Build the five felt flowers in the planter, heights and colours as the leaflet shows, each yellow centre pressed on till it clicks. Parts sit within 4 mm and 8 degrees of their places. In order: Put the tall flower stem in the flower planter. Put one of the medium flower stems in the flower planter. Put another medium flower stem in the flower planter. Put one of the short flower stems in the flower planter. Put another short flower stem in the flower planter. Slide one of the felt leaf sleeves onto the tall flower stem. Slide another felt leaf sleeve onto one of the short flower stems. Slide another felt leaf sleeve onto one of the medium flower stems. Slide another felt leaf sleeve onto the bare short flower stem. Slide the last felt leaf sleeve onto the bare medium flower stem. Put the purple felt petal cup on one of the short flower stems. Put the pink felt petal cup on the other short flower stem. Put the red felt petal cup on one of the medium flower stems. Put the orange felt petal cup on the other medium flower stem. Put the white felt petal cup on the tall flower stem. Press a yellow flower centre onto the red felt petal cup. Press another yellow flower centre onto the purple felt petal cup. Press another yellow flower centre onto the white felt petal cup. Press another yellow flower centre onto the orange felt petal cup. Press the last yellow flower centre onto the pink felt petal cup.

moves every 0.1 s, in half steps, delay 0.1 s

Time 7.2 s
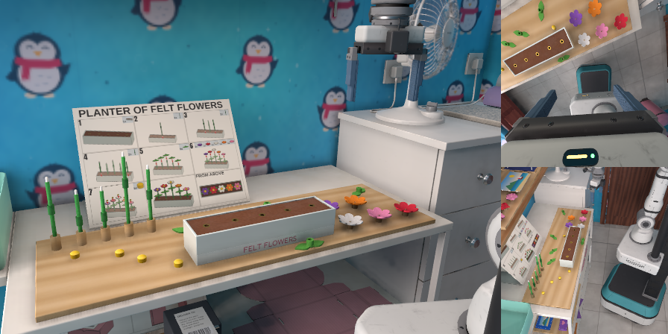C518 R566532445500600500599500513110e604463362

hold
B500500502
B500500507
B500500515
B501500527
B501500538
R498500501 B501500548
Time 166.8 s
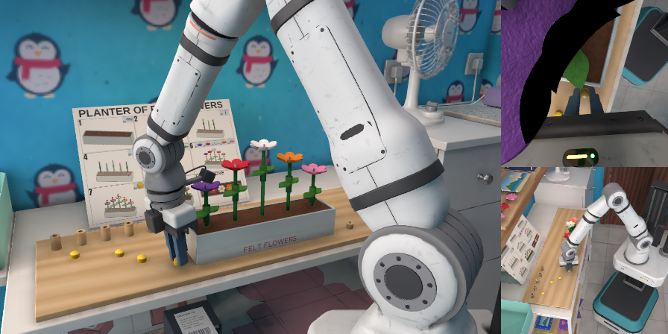C518 R471608431510599509566500425016e510479390

R492412488500506500500
R495398489500510500500
R505392496500512500500
R519394507499514498500
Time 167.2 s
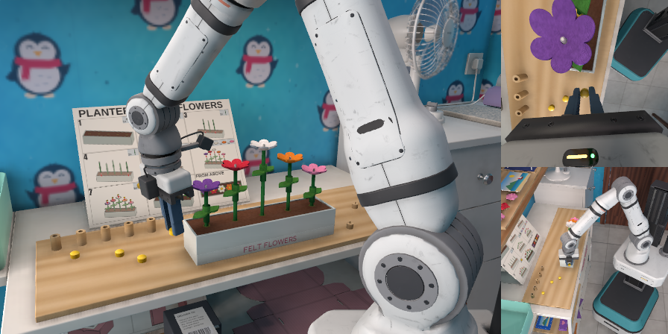C518 R470589429511599509562501422016e519473382

R531400519499514498500
R546410532500514500500
R560420543500514500500
R570434551500512500500
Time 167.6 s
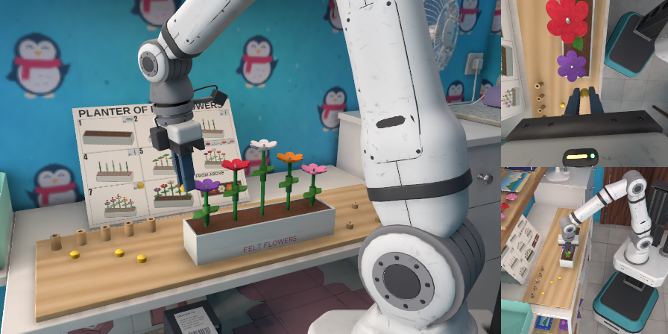C518 R477569434511599508554500416016e530468376

R575446557499512498500
R578458558499512498500
R573468557502512499500
R555490543
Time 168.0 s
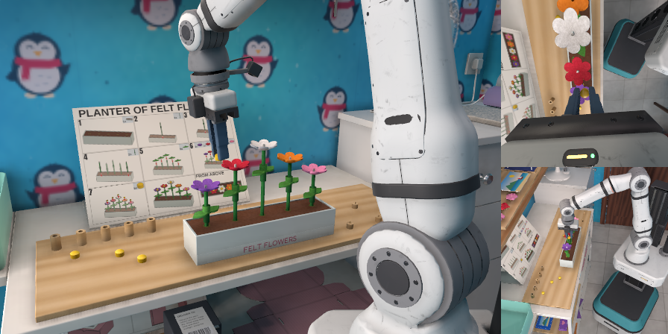C518 R493559445512599506546500411016e538466374

R534508526
R515514513
hold
hold
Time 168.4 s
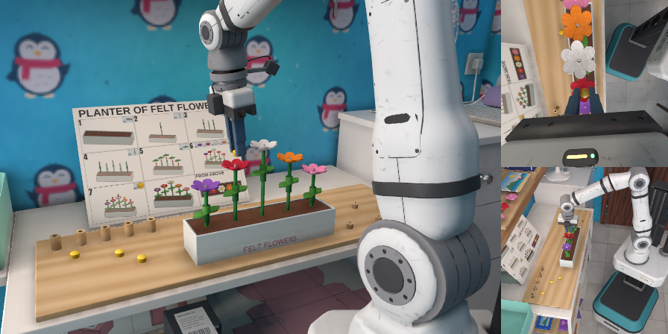C518 R499559450512599506545500411016e540466376

hold
R496510502
R493518503
R493520503
R496512502
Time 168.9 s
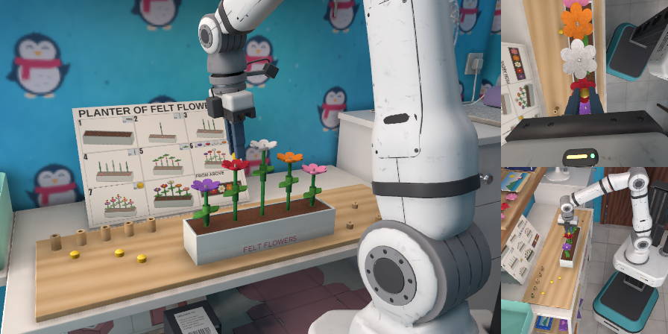C518 R498561450512599506545500411016e539466377

R500508500
R500508500
R500510500
R500510500
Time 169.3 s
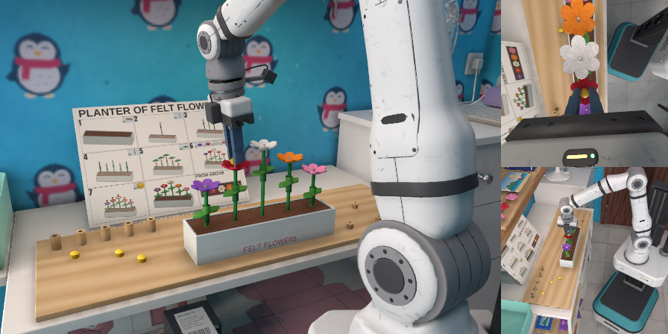C518 R498564450512599506545500411016e539466378

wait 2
R500500500
hold
R500502500
R500506500
R500510500
R502514499
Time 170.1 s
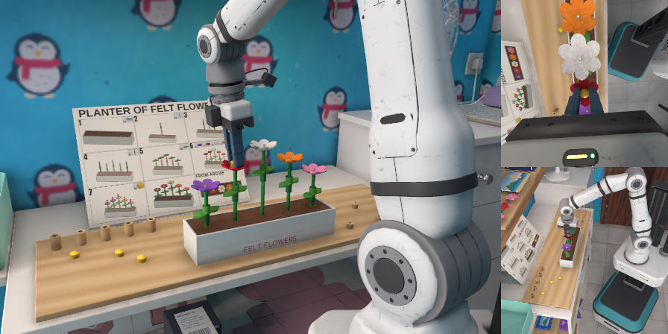C518 R498565450512599507545501411016e538466378

R502516499
hold
hold
R500508500
R500500500
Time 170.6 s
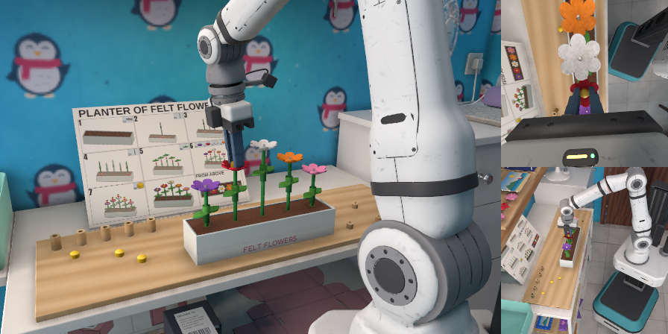C518 R498565450512599507545501411016e538466378

R500494500
R500488500
hold
hold
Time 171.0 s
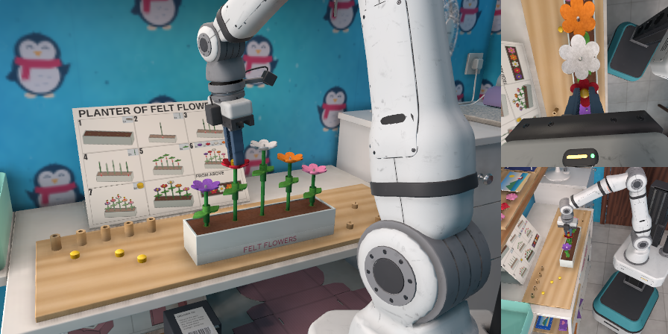C518 R498564450512599507545500411016e538466378

hold
R500504500
R500510500
hold
hold
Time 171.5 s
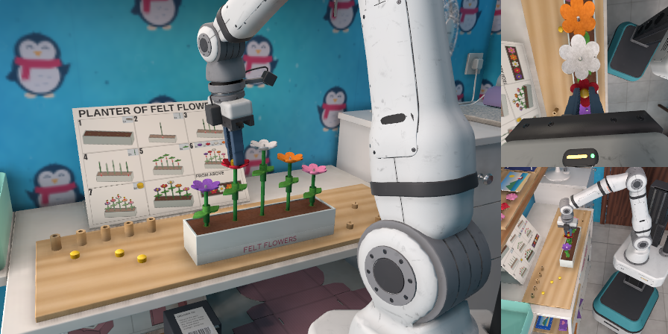C518 R498564450512599507545500411016e538466378

hold
R500500500500500500510
R500500500500500500507
hold
hold
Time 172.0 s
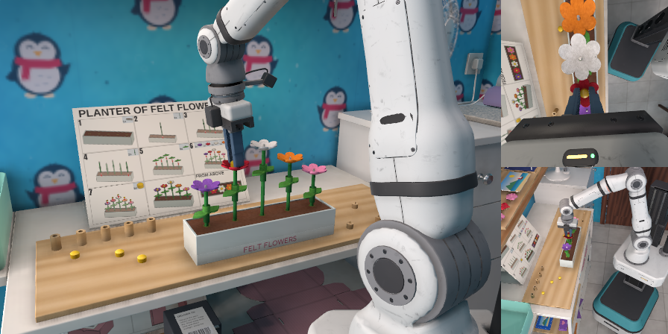C518 R498565450512599507545500411019e538467378

hold
hold
hold
R497482499500500500511
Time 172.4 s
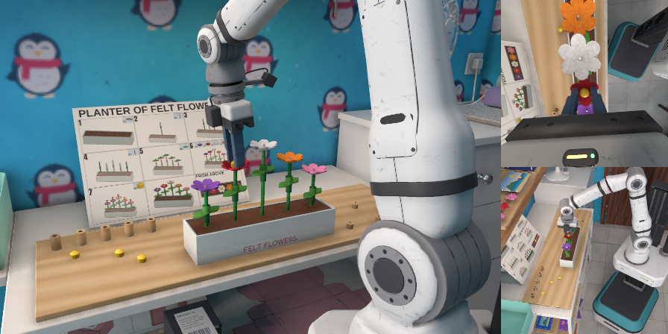C518 R498565450512599507545500411023e538466378

R489466496
R460470486498500501500
R426492475
R406520469497500504500
